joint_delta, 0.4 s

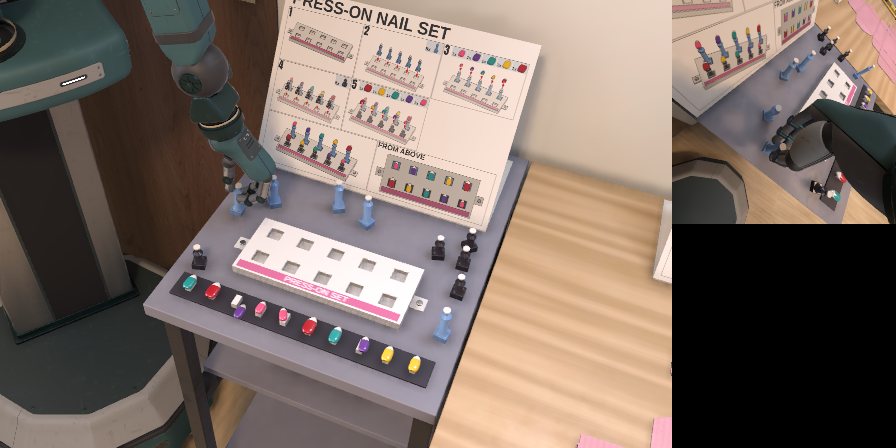R joints -46 36 131 -2 8, 309 283 39, -32 -21 -92, 73 57 -38, 9, tips 15 34 125, 24 57 126, 6 58 125. Torso joints 650. Base. Camera 1100 -26 828, -59 37 -72, 51 86 2

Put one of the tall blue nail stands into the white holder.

R525479447570469491t500506499i500500499m500497500 B500500500
